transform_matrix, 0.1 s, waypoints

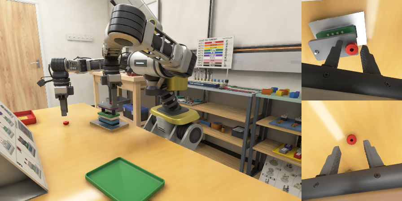R 437 -123 62, 0 0 -100, -22 -98 0, 47. L 262 28 115, 0 0 -100, 12 99 0, 38. Base. Camera 530 752 290, -52 -82 -22, -84 54 0
right matrix: 0.975 -0.222 0.000 0.437 -0.222 -0.975 -0.003 -0.123 0.001 0.003 -1.000 0.062; gripper: 0.047
left matrix: -0.993 0.119 0.001 0.262 0.119 0.993 0.000 0.028 -0.001 0.000 -1.000 0.115; gripper: 0.038
base: 0.000 0.000 0.000

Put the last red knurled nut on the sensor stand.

right matrix: 0.975 -0.222 0.000 0.437 -0.222 -0.975 -0.002 -0.123 0.001 0.002 -1.000 0.062
left matrix: -0.942 -0.337 0.001 0.262 -0.337 0.942 0.000 0.028 -0.001 0.000 -1.000 0.115
